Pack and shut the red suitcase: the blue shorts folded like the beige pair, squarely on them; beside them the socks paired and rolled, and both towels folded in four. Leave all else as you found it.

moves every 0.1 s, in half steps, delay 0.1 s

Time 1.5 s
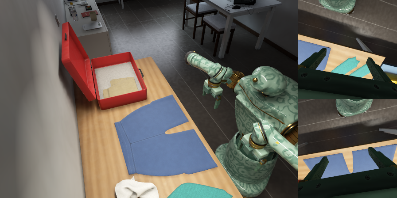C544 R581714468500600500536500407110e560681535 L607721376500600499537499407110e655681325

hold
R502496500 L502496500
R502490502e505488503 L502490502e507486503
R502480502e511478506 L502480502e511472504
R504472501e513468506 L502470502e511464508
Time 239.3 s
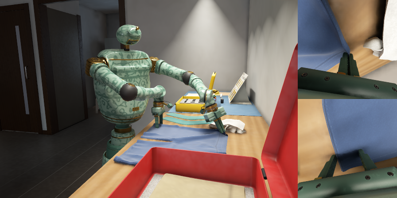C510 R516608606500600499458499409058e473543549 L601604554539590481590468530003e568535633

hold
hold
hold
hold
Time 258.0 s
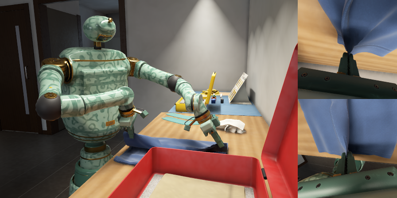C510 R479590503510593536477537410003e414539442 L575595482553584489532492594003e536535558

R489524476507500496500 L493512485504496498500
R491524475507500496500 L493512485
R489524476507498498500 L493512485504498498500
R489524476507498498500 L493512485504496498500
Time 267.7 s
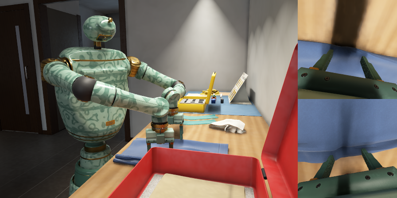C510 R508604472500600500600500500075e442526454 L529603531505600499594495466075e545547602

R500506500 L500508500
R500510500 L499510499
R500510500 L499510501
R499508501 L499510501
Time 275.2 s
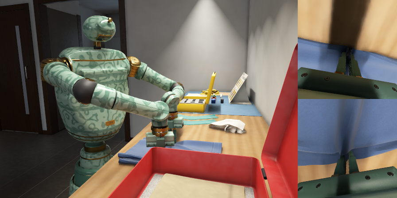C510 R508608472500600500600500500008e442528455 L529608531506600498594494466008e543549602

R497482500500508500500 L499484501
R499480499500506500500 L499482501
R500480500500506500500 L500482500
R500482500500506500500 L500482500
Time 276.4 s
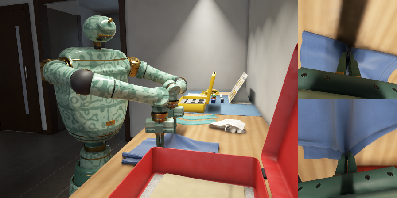C510 R508593472500600500599500486005e441519452 L529593531504600499594496466007e547541601

R500466500500506500500 L499464501500500503500
R500466500500504500500 L500466503
R500466500500504500500 L500464500501500501500
R497466500500504500500 L500464500501500501500
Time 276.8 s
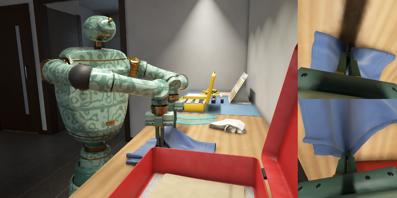C510 R508585472500600500598500483005e441515451 L529586531502600499594498466007e549536600

R497464500500506500500 L499464501
R500464500 L499466501501500501500
R500464500499504501500 L499464501
R500466500499506501500 L500464500500500503500
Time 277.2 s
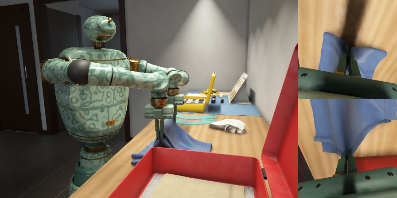C510 R508578472500600500598500479005e440510450 L529578531501600500594499466007e551531599

R500468500e499490499 L500466500500500503500
R499480501500502500500 L499480501
hold
L499498501
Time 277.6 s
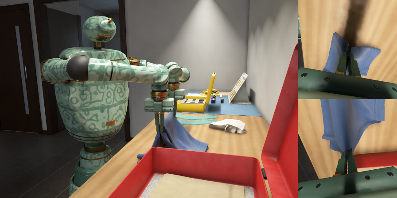C510 R508572472500600500597500477005e440508450 L529572531500600500594500466007e552527599

hold
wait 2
R500484500499502499500 L500484500
R501468499498504496500 L501470501500500497500
R501460499498504496500 L501462501498500496500
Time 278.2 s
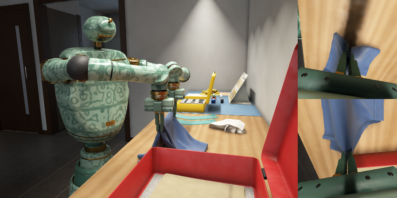C510 R509571472500600500597500476005e440507450 L529571531500600500594500466007e552526599

R500462500498504496500 L501464501498500496500
R501462499498504496500 L504464501498500496500e501482499
R501464499498504496500 L503464503498500496500
R501464499498504496500 L501464501500500494500
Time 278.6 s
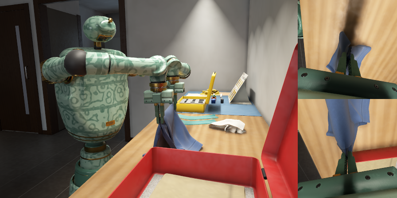C510 R509563471504600499596496473005e438503450 L530563531503600499594497466007e553521598

R501462499498502496500 L501464501500500494500
R501462499498502496500 L501464501498500496500
R501462499498504496500 L501464501498500496500
R501464499498504496500 L501464501498500496500
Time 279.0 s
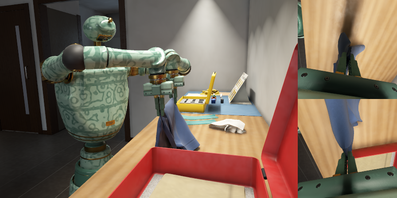C510 R510555471507600498595493471005e437498450 L531556531507600498594493466007e553515598

R501462499497504494500 L503464500498500496500
R501462499497504494500 L503464503498500496500
R501462499498504496500 L503464503500500494500
R501462499498504496500 L501464501498500493500
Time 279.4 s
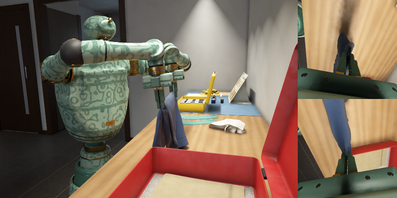C510 R510547471511599496594489469005e436494450 L531548531509599496594490466007e553509598

R503462497498504496500 L503464500
R507460496497502494500 L507462498497500494500
R513460495496500493500 L513460498497500492500
R515460495495500490500 L514458497498500490500
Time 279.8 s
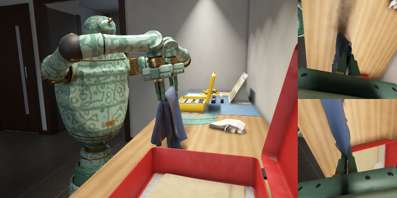C510 R511539470514599495593485466005e435490450 L532541531513599495593486467007e553504598

R514460494495500490500 L515458495498500490500e499480499
R514458491495500490500 L514460494495500490500
R515458493495502490500 L515460495495500490500
R514458494495502490500 L514458497497500492500
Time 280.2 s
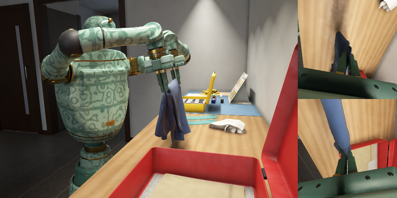C510 R514531469520598493592478467005e434486452 L536532529520598493592479467007e552499597

R514458494495500490500 L514458497498500490500
R515458493495500490500 L515458495497500489500
R515460493495500490500 L515458495495500490500e490464505
R514458494495500490500 L515458495497500492500
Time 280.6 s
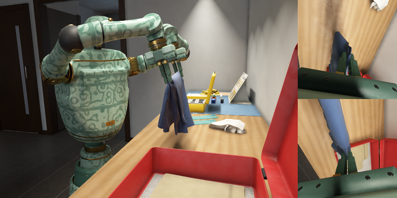C510 R518522468527596491590471467005e434483453 L539524528527596491590472467007e551493597

R514458494494500492500 L514458497498500490500
R514460494496500493500 L513460495497500489500
R514462494497500492500 L514462494495500490500
R508476497 L508474497
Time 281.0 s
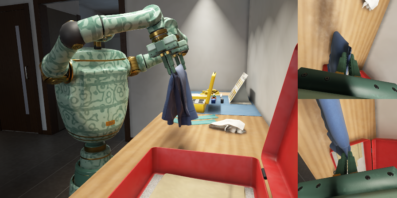C510 R521514467533594488588465469005e435479456 L542515527533594489588465468007e549486597

R501490499
hold
hold
L500498503
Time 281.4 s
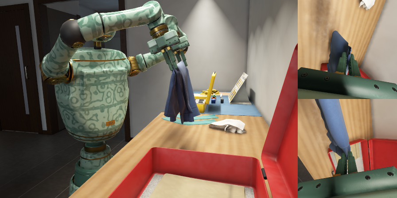C510 R522511466535593488588463469005e435478456 L543512527534593487588463468007e548485597

hold
hold
hold
hold
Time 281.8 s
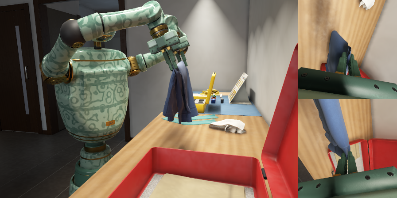C510 R522511466535593488588463469005e435478456 L543512527534593487588463468007e548485597

L499498501
hold
hold
hold
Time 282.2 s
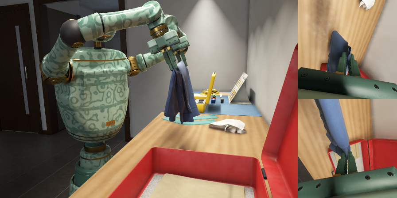C510 R522511466535593488588463469005e435478456 L543512527534593487588463468007e548485597

hold
hold
hold
hold
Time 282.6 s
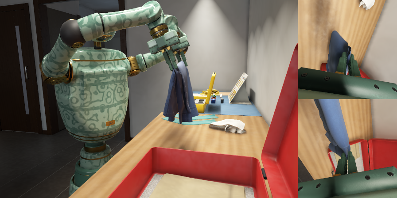C510 R522511466535593488588463469005e435478456 L543512527534593487588463468007e548485597

hold
B501498501
B503494502
B506487503
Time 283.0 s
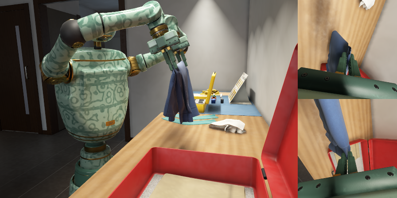C510 R522511466535593488588463469005e435478456 L543512527534593487588463469007e548485597

B508481505
B511475507
B514469509
B517464511
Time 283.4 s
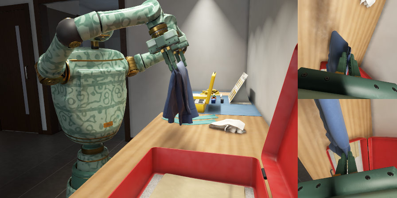C510 R521511460535593488588463470005e434478448 L541512520535593488588463470007e545485591

B519459512
B520455513
B522452514
B524449515
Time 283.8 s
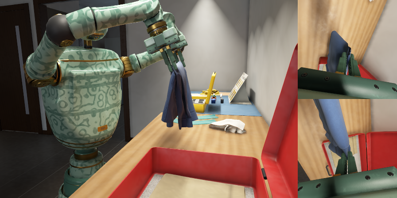C510 R519511445535593490589463473005e432478431 L537512507535593489589463473007e538485577

B524447515
B525445516
B525445516
B525446515
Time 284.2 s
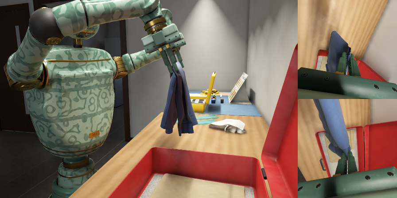C510 R517511426536593491590463477005e431478408 L532512488535593491590463477007e530485559

B524447515
B523449515
B522452514
R499496501 B521455513
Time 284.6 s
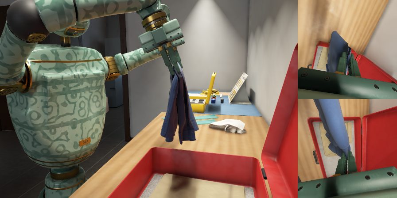C510 R516511407536593493591463481005e431478385 L528512470536593492591463481007e523485540

B518460511
B516465510
B514470509
B511475507
